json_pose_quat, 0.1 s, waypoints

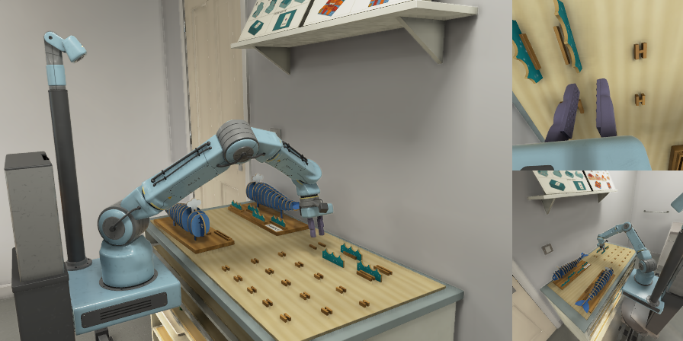R 620 -166 901, -1 -24 -97, -100 -2 1, 23. Base. Camera -175 -1197 1362, 48 85 -19, 87 -50 -2
{"arm": {"position": [0.620, -0.166, 0.901], "rotation": [0.091, 0.710, -0.693, 0.083], "gripper": 0.023}, "base": [0.000, 0.000, 0.000]}

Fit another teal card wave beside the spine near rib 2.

{"arm": {"position": [0.631, -0.188, 0.896], "rotation": [0.085, 0.710, -0.694, 0.083]}}
